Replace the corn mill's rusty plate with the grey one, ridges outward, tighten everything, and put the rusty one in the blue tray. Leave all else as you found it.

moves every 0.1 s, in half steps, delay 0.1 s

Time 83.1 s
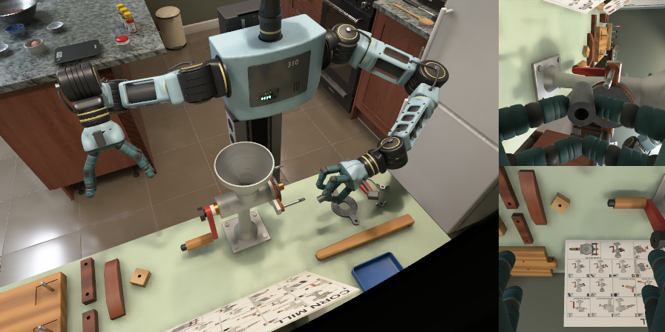C549 R421636359519587454593500538112t519434631i519566631m481566631r481434631e390638439 L537670369411531466471405489014t519515609i519485609m481494608r481507608e627643452

L557554471545498381500
L553558468543498379500
L549564469542498383500
L542568472538498390500
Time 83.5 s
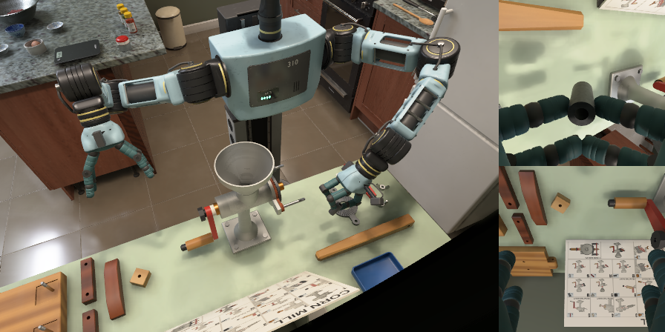C549 R421636359519587454593500538112t519434631i519566631m481566631r481434631e390638439 L547681365451586483420448469014t519515609i519485609m481494608r481507608e620618437

L532582479529498410500
L522594485521498435500e386508428
L512600493512500462500
L504596499
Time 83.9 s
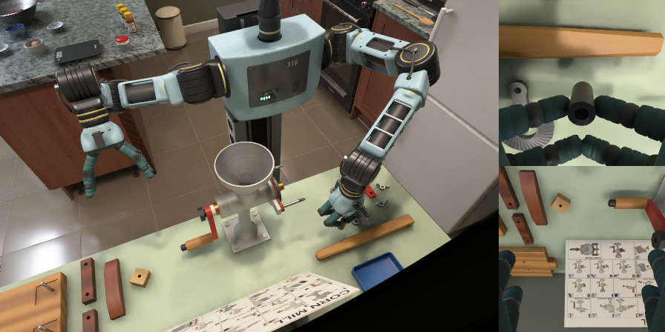C549 R420636358519587454593500538112t519434631i519566631m481566631r481434631e390638439 L553694362494600499407494463014t519515609i519485609m481494608r481507608e600611422

L501576502
L499552504t500498499i500503498m500502499r500498499
L499528504t500499500i500501500m500501500r500499500
L499512504498500500500t500501500i500499500m500499500r500501500
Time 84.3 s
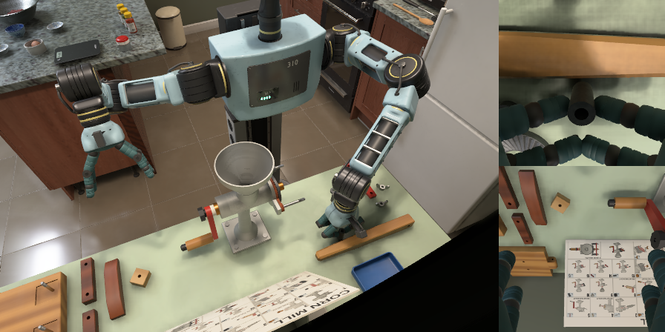C549 R421636359519587454593500538112t519434631i519566631m481566631r481434631e390638439 L554706362500600501407500463014t519515609i519485609m481494608r481507608e594617418

Lt500503500i500497500m500497500r500503500
Lt500505500i500495500m500495500r500505500
Lt500509500i500491500m500486500r500514500
Lt500504500i500494500
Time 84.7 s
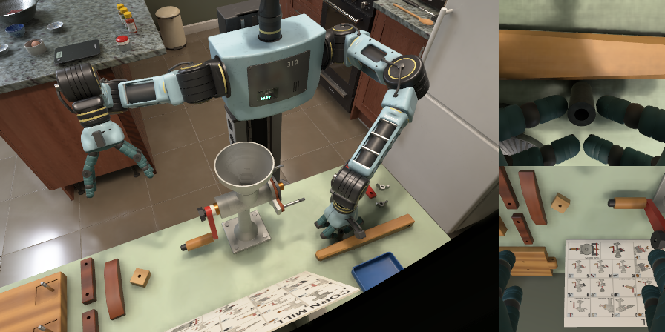C549 R420636359519587454593500538112t519434631i519566631m481566631r481434631e390638439 L553707362500600500407500463022t519519609i519481609m481490609r481510609e593618418

Li500498500
Li500501500r500504500
Lm500498500
hold
hold
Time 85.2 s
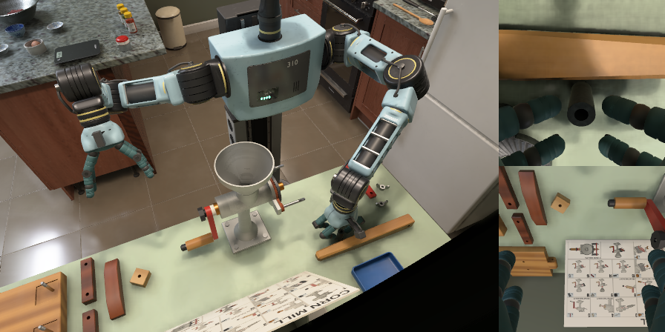C549 R420636359519587454593500538112t519434631i519566631m481566631r481434631e390638439 L553707362500600500407500463028t519522609i519477609m481479609r481522609e593618418

L501482502t500502500i500499500m500498500r500502500
L499464504
L499434506499500504500t500501500
L495414513496500509500t500499500i500501500m500501500r500499500
L485404527489500526500i500501500m500501500r500499500
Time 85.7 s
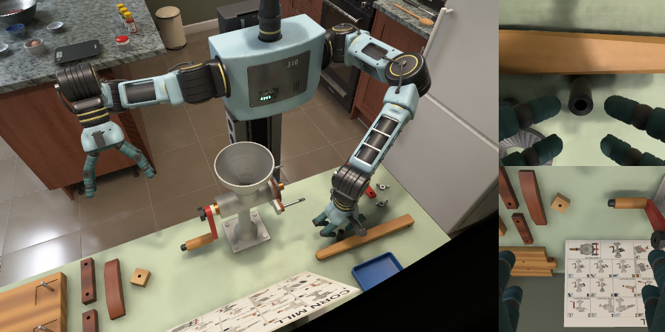C549 R421636359519587454593500538112t519434631i519566631m481566631r481434631e390638439 L553703362500600500407500463031t519524609i519477609m481477609r481523609e594615418

L467404547482500547500
L451412570473500572500e623484593
L438418588467500591500e638514616
L429422600461502604500
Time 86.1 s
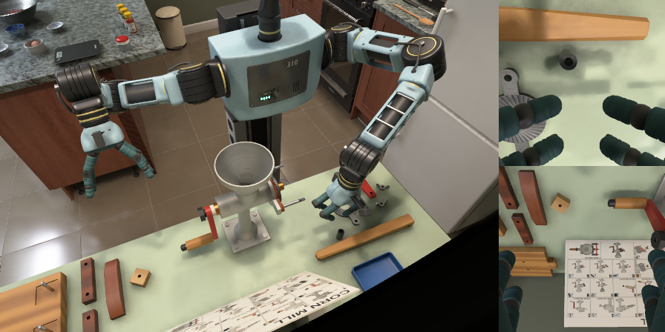C549 R420636359519587454592500538112t519434631i519566631m481566631r481434631e390638439 L550690365485599493408484464029t519522609i519478609m481478609r481522609e606609427

L424424604460502609500
L420428603459502611500
L421436600459500611500
L422448587461498604500
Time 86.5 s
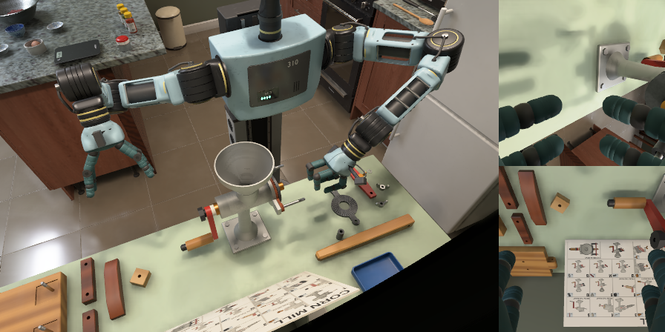C549 R421636359519587454592500538112t519434631i519566631m481566631r481434631e390638439 L536676382433570474435428475028t519522609i519478609m481478609r481522609e626618447

L427464576463498596500e509690601
L428476556469496581500
L427486537475496566500
L424492514482496545500
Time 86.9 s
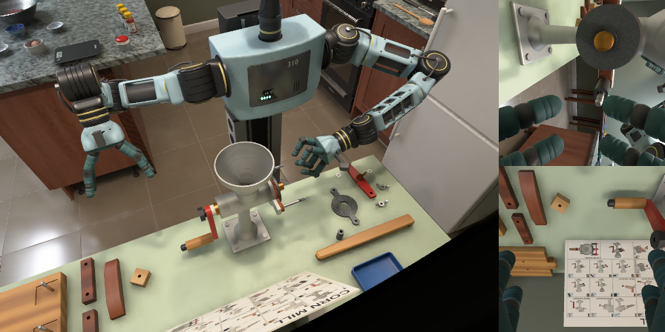C549 R421636359519587454592500538112t519434631i519566631m481566631r481434631e390638438 L524669393410527467475404491028t519522609i519478609m481478609r481522609e630644462

L423496495489496528500
L424498483
L429498478
L441500481
